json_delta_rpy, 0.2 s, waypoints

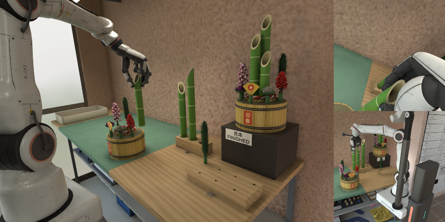R 616 155 372, 2 0 -100, 88 -47 1, 24, tips 21 44 176, 34 89 178, 7 90 178, -14 61 80, -31 59 72. Base. Camera -79 -586 461, 76 61 -23, 61 -79 -7

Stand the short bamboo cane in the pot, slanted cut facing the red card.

{"arm": {"position": {"x": -25.0, "y": 45.2, "z": 6.3}, "rotation": {"roll": 0.5, "pitch": 0.7, "yaw": -2.0}, "grip": 0.07, "thumb": {"thumb_x": 4.3, "thumb_y": 40.6, "thumb_z": -17.1}, "index": {"index_x": -3.2, "index_y": -21.5, "index_z": -7.8}, "middle": {"middle_x": 0.3, "middle_y": -21.2, "middle_z": -9.3}, "ring": {"ring_x": -0.2, "ring_y": 0.4, "ring_z": -0.4}, "little": {"little_x": 0.7, "little_y": -0.5, "little_z": 0.3}}}
